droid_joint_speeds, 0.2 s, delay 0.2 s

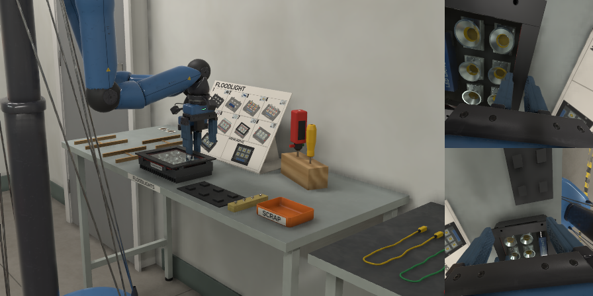R joints -11 -6 111 0 -104 -94, 389 -155 137, 1 0 -100, -97 -26 -1, 94. L joints -31 9 81 0 -90 -44, 429 4 65, 0 0 -100, 97 25 0, 23. Torso joints 816. Base. Camera -240 -1707 557, 40 88 -26, 91 -41 0

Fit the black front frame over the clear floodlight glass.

[0.00, 0.00, 0.00, 0.00, 0.00, 0.00, 0.00, 0.00, 0.00, 0.00, 0.00, 0.00, 0.00, 0.59, 0.000, 0.000, 0.000, 0.00]
